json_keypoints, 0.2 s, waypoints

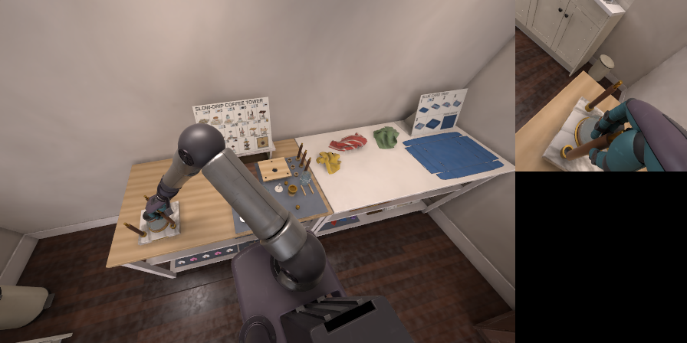R 446 440 169, 2 1 -100, 2 100 1, 11, tips 15 32 124, 24 58 125, 7 60 126, -10 41 62, -22 40 57. Base. Camera 13 133 919, 57 -19 -80, -32 -95 0
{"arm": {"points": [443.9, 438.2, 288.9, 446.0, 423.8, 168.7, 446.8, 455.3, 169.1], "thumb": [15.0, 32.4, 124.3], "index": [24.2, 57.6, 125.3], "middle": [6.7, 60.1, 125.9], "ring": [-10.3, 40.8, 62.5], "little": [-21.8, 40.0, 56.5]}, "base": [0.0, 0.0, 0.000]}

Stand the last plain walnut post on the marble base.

{"arm": {"points": [440.1, 448.6, 282.1, 442.8, 440.1, 162.0, 443.0, 460.1, 162.3], "thumb": [15.4, 36.4, 123.2], "index": [23.3, 55.8, 125.1], "middle": [6.5, 57.7, 125.0], "ring": [-10.0, 40.5, 62.8], "little": [-21.4, 39.5, 56.9]}, "base": [-0.1, 0.2, 0.000]}
